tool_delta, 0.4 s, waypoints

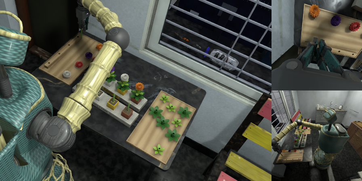R -155 1251 1488, 0 100 1, -53 1 -85, 7. Base. Camera 1428, 12 77 62, 99 -15 0

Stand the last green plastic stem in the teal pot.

R595608480499500500493 B500500500
